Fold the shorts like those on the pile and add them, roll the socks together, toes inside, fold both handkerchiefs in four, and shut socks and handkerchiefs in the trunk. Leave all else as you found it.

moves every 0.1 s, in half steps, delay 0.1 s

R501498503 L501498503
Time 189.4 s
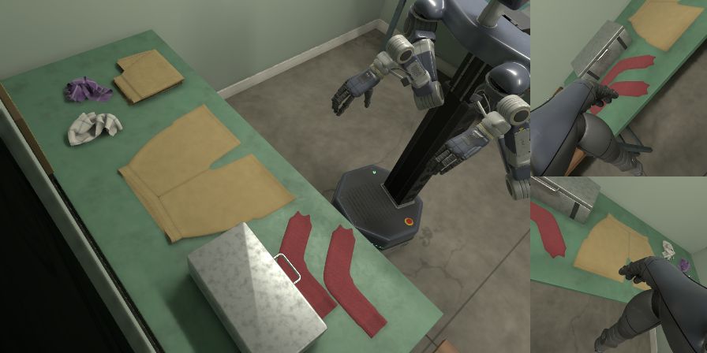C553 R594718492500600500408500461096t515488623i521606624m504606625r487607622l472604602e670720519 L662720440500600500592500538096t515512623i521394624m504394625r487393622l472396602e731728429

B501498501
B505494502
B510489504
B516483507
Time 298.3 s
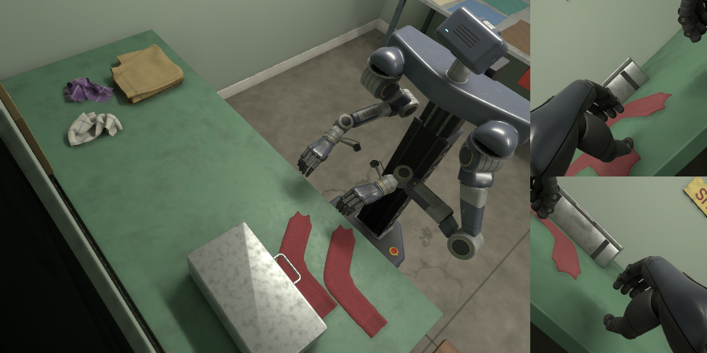C553 R568785470456579458455440434040t515519624i521574625m504574625r488575622l472577609e668757546 L598786432448579469575560528040t515481624i521426625m504426626r487426621l472423609e691768393

B500514500
B500509500
B500505500
hold
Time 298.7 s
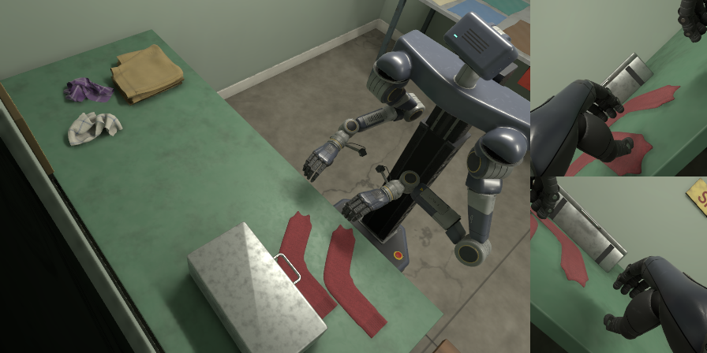C553 R572785465456579458455440434040t515519624i521574625m504574625r488575622l472577609e672757541 L602786427448579468575560528040t515481624i521426625m504426626r487426621l472423609e695768388

hold
hold
hold
hold
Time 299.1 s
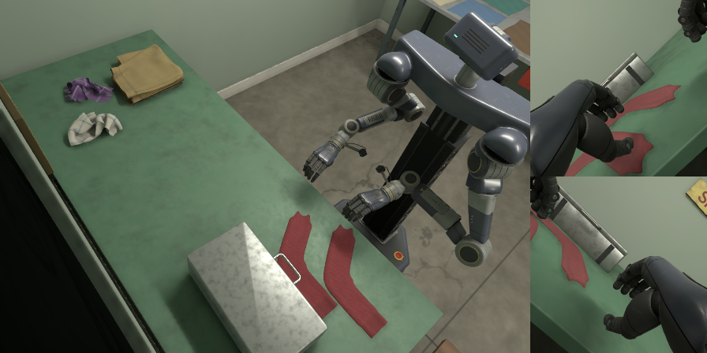C553 R572785465457579458455440434040t515519624i521574625m504574625r488575622l472577609e672757540 L602786427448579468575560528040t515481624i521426625m504426626r487426621l472423609e695768387

E503499
E521497
E549493
E573490
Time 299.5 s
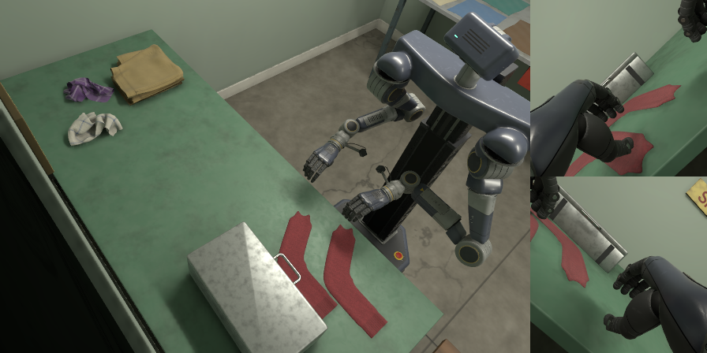C553 R572785465456579458455440434040t515519624i521574625m504574625r488575622l472577609e672757540 L602786427448579468575560528040t515481624i521426625m504426626r487426621l472423609e695768387

E577489
E558491
hold
hold
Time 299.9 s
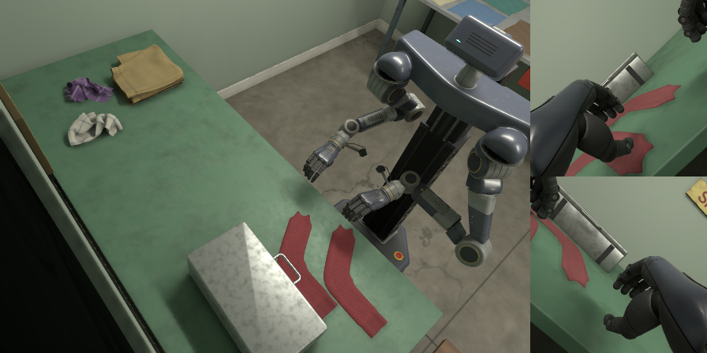C553 R572785465456579458455440434040t515519624i521574625m504574625r488575622l472577609e672757540 L602786427448579468575560528040t515481624i521426625m504426626r487426621l472423609e695768387

hold
hold
hold
hold
R498492485504496496500 L490486472503512494500m500499500r500499500l500499500
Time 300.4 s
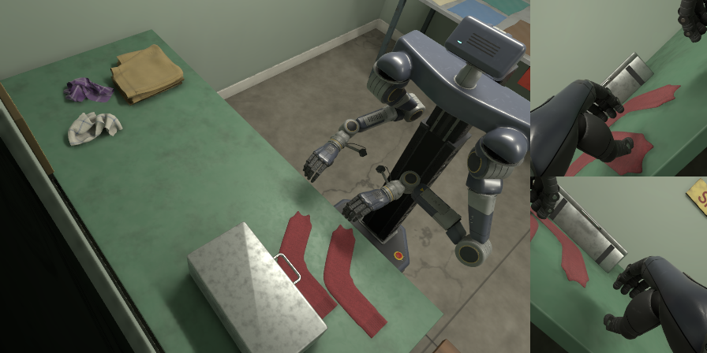C553 R572785465457579458455440434040t515519624i521574625m504574625r488575622l472577609e672757540 L602786427448579468575560528040t515481624i521426625m504426626r487426621l472423609e695768387

R493488472508490491500i500501500m500501500r500501500l500501500 L481472444506522487500t500501500i500499500
R490488466511490488500 L477466433508526485500m500499500r500499500
R491490468511490485500t500499500i500501500m500501500r500501500 L476468435508526485500t500501500i500499500m500499500r500499500l500499500
R490490469511490485500r500501500 L476472437508528485500
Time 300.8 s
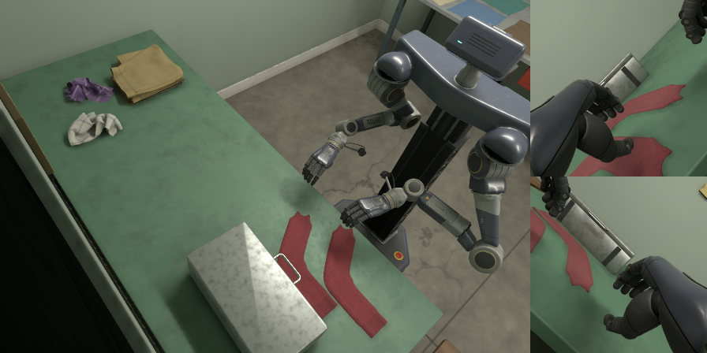C553 R571784460463584460455446429041t515519624i521575625m504575625r487575622l472578609e668764534 L598781418451584478582553520041t515481624i521425625m504425626r487425621l472423609e699758377

R490492469511490488500t500498500i500501500m500501500r500501500l500501500 L478476442508528485500t500501500i500499500m500499500r500499500l500499500
R490496469511490488500 L478480442508526485500e499370436
R490496472508490488500 L478484444506524487500
R494496483504494493500 L486488465504514493500e502440480
